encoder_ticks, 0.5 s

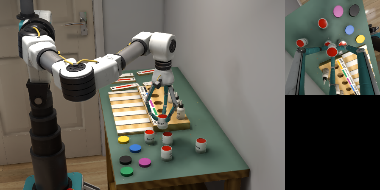R joints 88 67 -81 121 90 -95 -74, 507 -321 119, -1 0 -100, -62 79 0, 34, tips 0 -24 198, 19 11 198, -20 13 199. Torso joints 325. Base. Camera 316 -1632 842, 8 90 -43, 100 -9 -1
3050,2806,1128,3423,3076,962,1206,34,0,-24,198,19,11,198,-20,13,199,325,0,0,2048

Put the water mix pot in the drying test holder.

3048,2630,1115,3440,3064,965,1396,19,0,-16,196,11,6,196,-10,3,195,326,0,0,2048
